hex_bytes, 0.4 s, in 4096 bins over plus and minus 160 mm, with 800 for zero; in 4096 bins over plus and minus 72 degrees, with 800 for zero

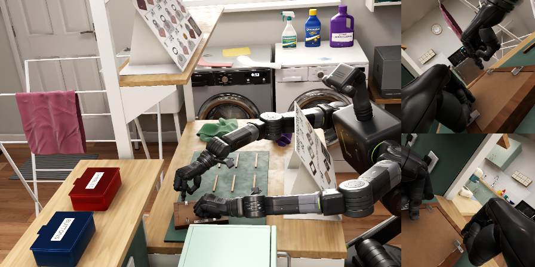R -145 917 1403, -37 88 -30, -71 -48 -51, 0, tips 21 44 81, 18 47 124, 6 43 75, -10 40 66, -23 39 60. L -84 940 1322, -57 78 26, 71 62 -32, 0, tips 21 -44 80, 18 -47 124, 6 -43 74, -10 -40 66, -22 -39 60. Base. Camera 975, -4 43 90, 100 9 0

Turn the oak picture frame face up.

77D7B87E77C485C916FFF80080080080080080080080080080080080080080080079676E77F81082E7B4FFF8008008007FA7FF804800800800800800800800800800800800800
